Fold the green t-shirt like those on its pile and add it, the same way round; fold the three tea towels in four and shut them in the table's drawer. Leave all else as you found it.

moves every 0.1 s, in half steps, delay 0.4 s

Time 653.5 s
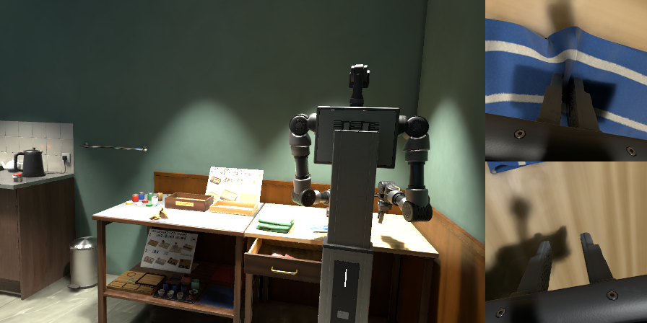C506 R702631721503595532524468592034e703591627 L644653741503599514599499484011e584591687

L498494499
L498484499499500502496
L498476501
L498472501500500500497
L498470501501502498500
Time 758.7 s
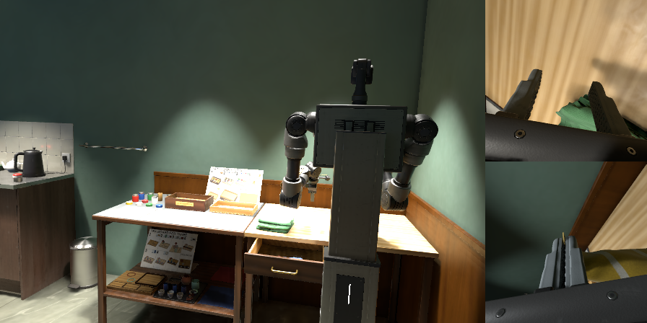C506 R672538747487528595544588480003e685584647 L611607752516584552480554419056e564589665

R508506498488516532500e551486522
R506506498487516530500e540484518
R505506497487518530500
R510506497487518530500
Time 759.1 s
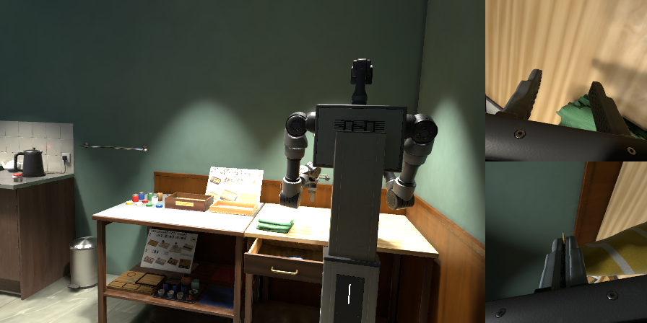C506 R674540747490535593520592468002e696582651 L611607752516584552480555419056e564589665

R512506497487518530500
R507506496488518532500
R510506497489520530500
R506506498489520530500
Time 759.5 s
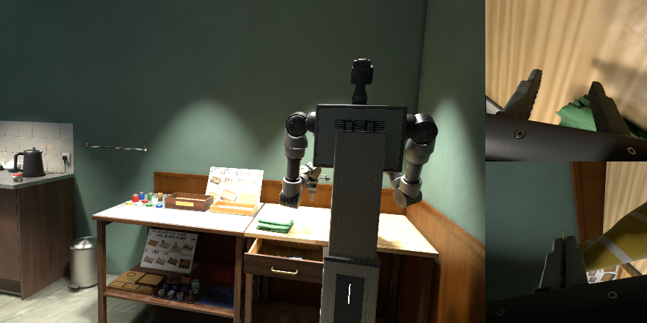C506 R675541746492541591495591459002e706579655 L611607752516584552480555419056e564589665

R508506498489520530500
R510506497489520530500
R510506497489520530500
R508504498489522528500
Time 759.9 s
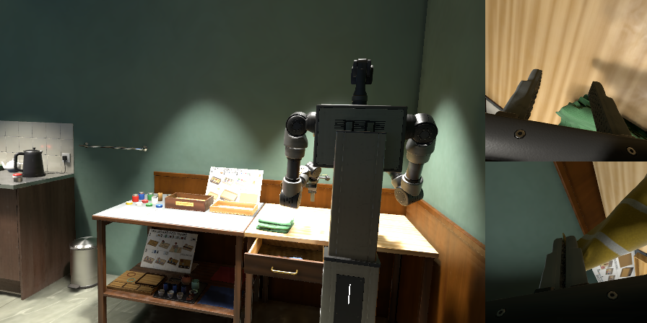C506 R678542746494547588469583454002e708577657 L611607752516584552480554418056e564589665

R508506498491522527500
R508506498493518520500
R506504498494512516500
hold
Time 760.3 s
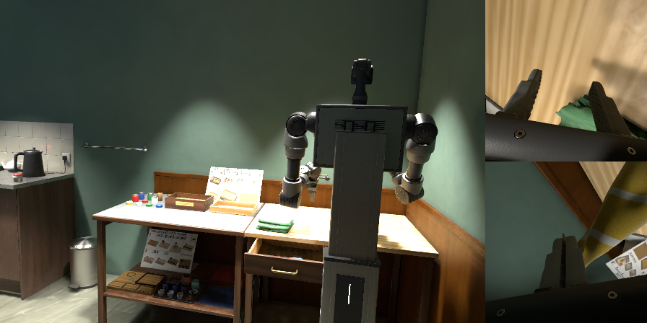C506 R679544745497553585446571454002e709575660 L611607752516584552480554418056e564589665

hold
hold
hold
hold
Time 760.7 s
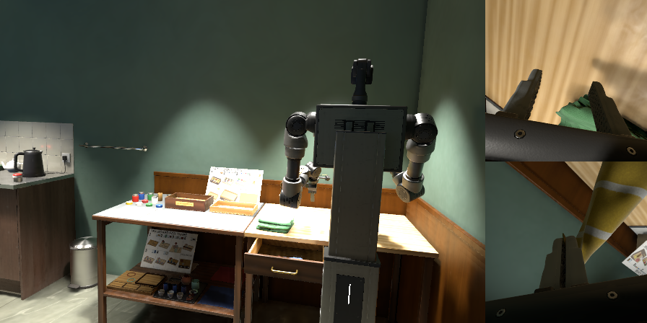C506 R681545745499557582431559458002e711574661 L611607752516584552480554418056e564589665

hold
hold
hold
hold
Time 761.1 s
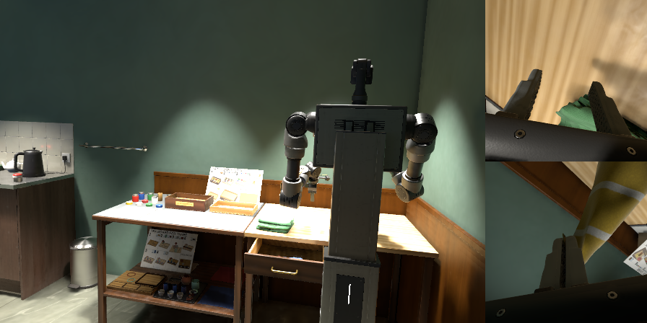C506 R681545745498557582429557459002e710574662 L611607752516584552480554418056e564589665

hold
hold
hold
hold
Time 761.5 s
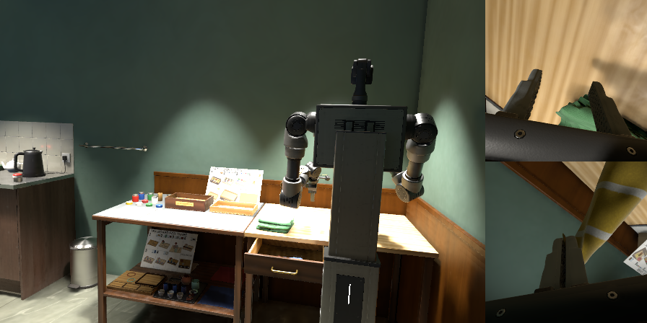C506 R681545745498557582429557459002e710574662 L611607752516584552480554418056e564589665

hold
hold
hold
hold
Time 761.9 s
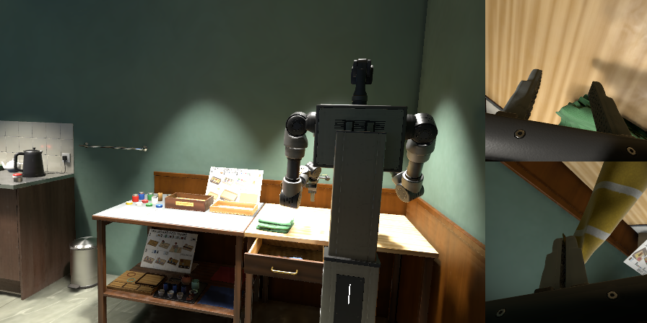C506 R681545745498557582429557459002e710574662 L611607752516584552480554418056e564589665

hold
hold
hold
hold
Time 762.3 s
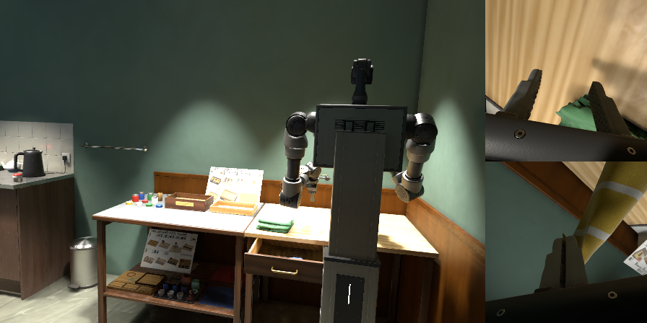C506 R681545745498557582429557459002e710574662 L611607752516584552480554418056e564589665

hold
hold
hold
hold
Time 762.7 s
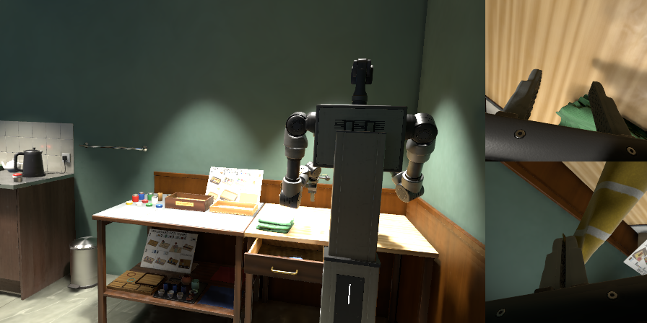C506 R681545745498557582429557459002e710574662 L611607752516584552480554418056e564589665

hold
hold
R499500498501496496500
R500500500501492487500
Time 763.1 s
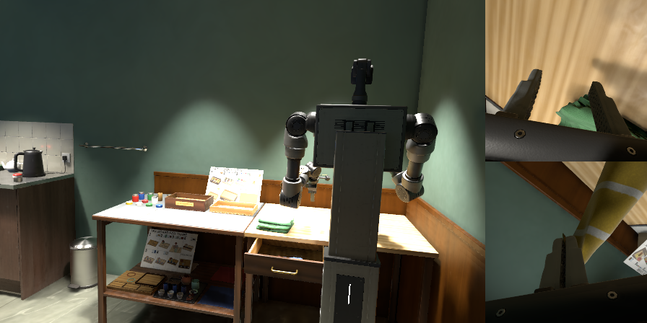C506 R681545745498557582429557459002e710574662 L611607752516584552480554418056e564589665

R500500500501486479500
R500498500500482475500
R499500498499480473500
R500500500501480471500
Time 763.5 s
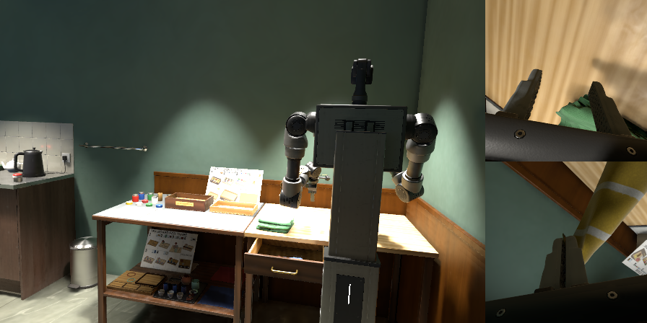C506 R681545745498557582431559457002e710574661 L611607752516584552480554418056e564589665

R500500500501480471500
R500498500501480473500
R499498498501480473500
R500500500501480471500
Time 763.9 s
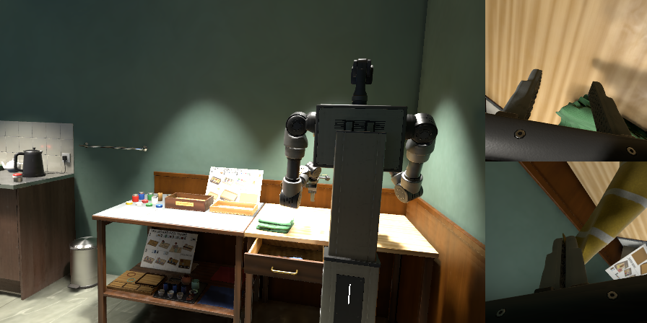C506 R681545745498558582449570450002e709574661 L611607752516584552480554418056e564589665

R500500500501480471500
R500500500501480473500
R500500500501480473500
R500500500501480471500
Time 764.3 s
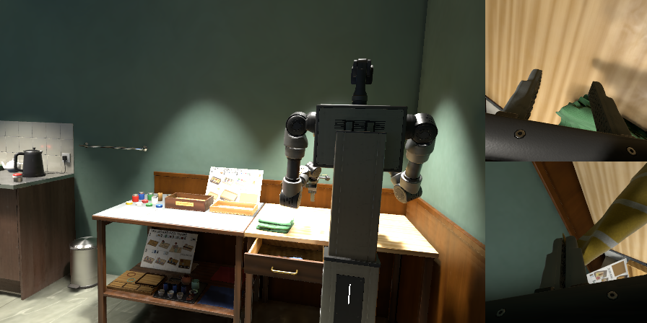C506 R681545745498557582469577445002e708575661 L611607752516584552480554418056e564589665

R499500498501482471500
R499500498501482473500
R500498500501480473500
R500498500501480473500
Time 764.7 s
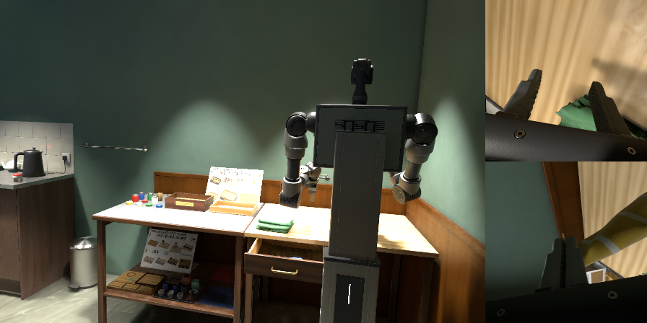C506 R681545745498557582497582443002e706575660 L611607752516584552480554418056e564589665

R500500500501480471500
R500500500501480471500
R500500500501480471500
R500500500501480471500
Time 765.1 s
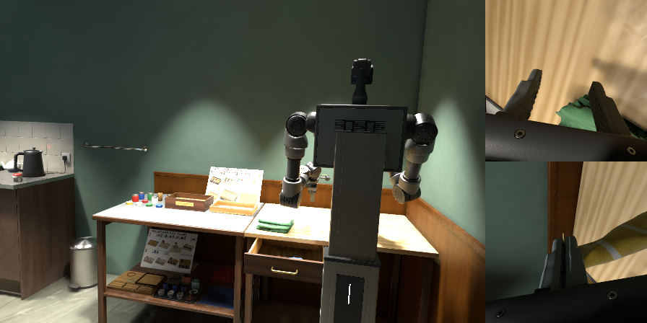C506 R681545745498557582521580444002e706576660 L611607752516584552480554418056e564589665

R500500500501480473500
R500498500501480473500
R499498498501480471500
R499500498501482471500
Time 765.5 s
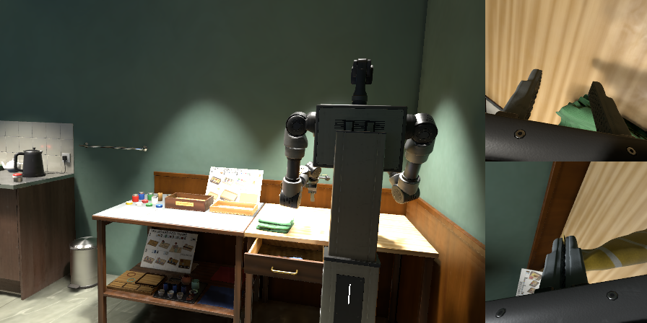C506 R681545745499557582545573450002e705576660 L611607752516584552480554418056e564589665

R500500500499482473500
R500500500499480473500
R500500500501480471500
R500500500501480471500
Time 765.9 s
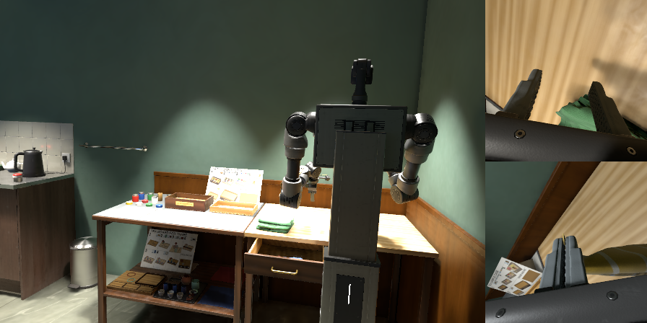C506 R681545745498557582566562458002e703576660 L611607752516584552480554418056e564589665

R502498499501480471500
R499500498501480473500
R500500500501480471500
R500500500501480473500
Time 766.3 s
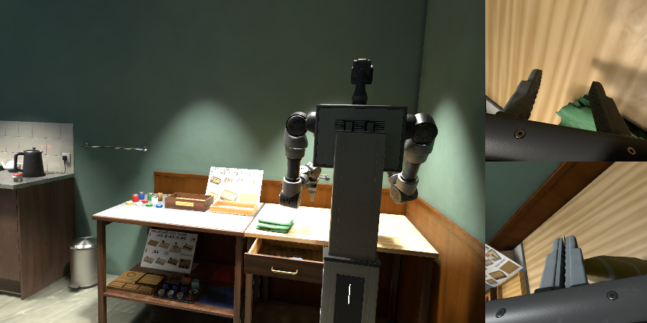C506 R681545745499557582582547468002e702577660 L611607752516584552480554418056e564589665

R500500500500484477500
R499500498500490485500
R500498500500496492500
hold
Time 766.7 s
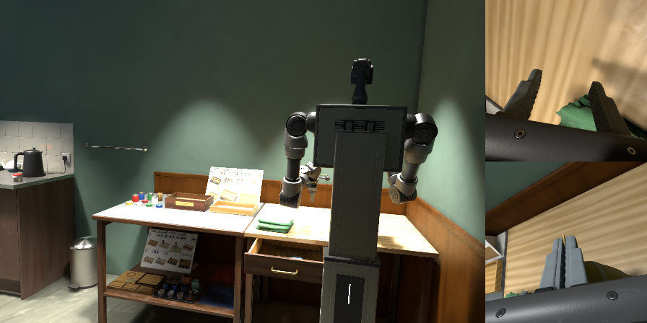C506 R681545745498557582594529482002e701577659 L611607752516584552480554418056e564589665

hold
hold
hold
hold
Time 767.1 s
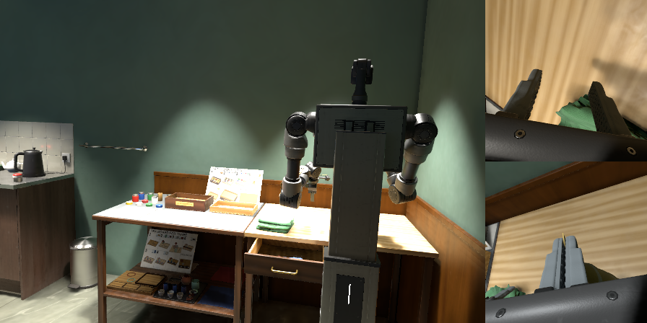C506 R681545745499557582597520488002e700577659 L611607752516584552480554418056e564589665

hold
hold
hold
hold
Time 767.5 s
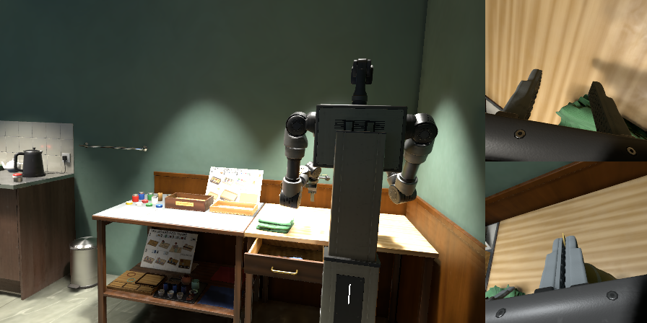C506 R681545745499557582597520487002e701577660 L611607752516584552480554418056e564589665

hold
hold
hold
hold
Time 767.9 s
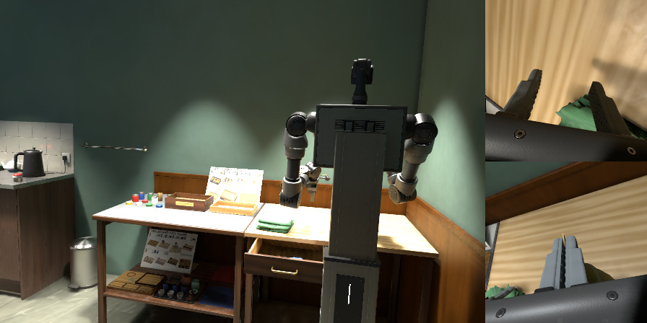C506 R681545745499558582597520487002e701577660 L611607752516584552480554418056e564589665

hold
hold
hold
hold
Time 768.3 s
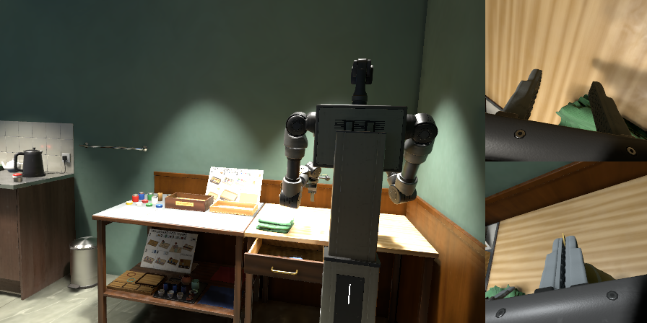C506 R681545745499557582597520487002e701577660 L611607752516584552480554418056e564589665

hold
hold
hold
hold
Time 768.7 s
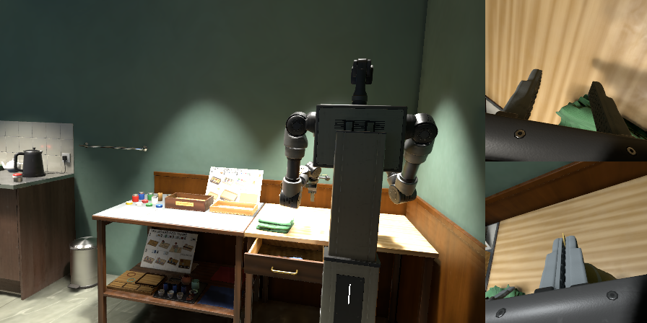C506 R681545745499557582597520487002e701577660 L611607752516584552480554418056e564589665

hold
hold
hold
hold
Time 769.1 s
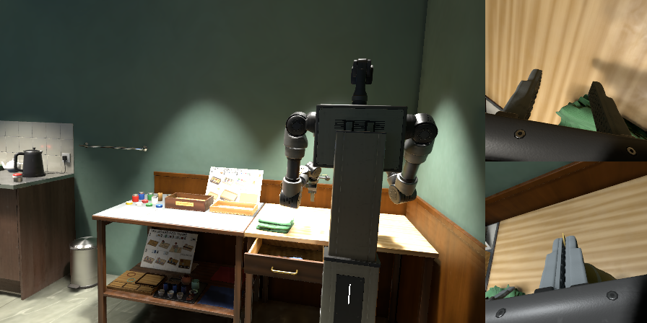C506 R681545745499557582597520487002e701577660 L611607752516584552480554418056e564589665

L514498505502500493497
L530498511504498484500
L546498517504496476500
L555496519505496470495
L560494517504498466500
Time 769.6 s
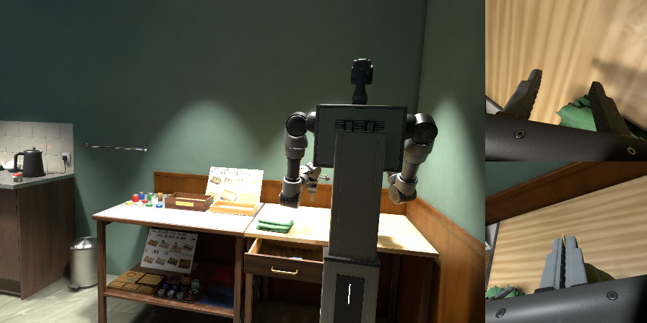C506 R681545745499557582597520487002e701577660 L611607752516584552480555419056e564589665

L559494513504498466500
L556496508502498467500
L553496505497498466495
L552494503495500466500
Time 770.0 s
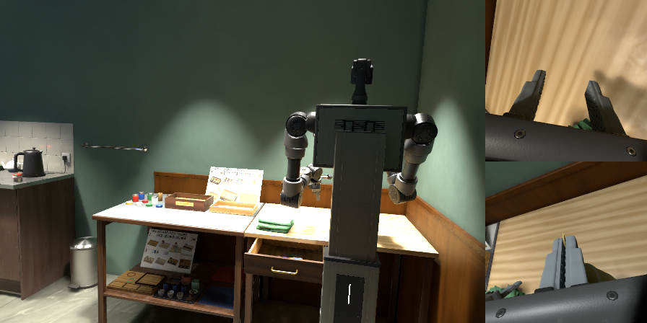C506 R681545745499558582597520487002e701577660 L621606755529578555493559420048e565589666

L552494501493502467497
R500500500500498500500 L549494498491502467500
L546496492489502468500
L543494491488502468500
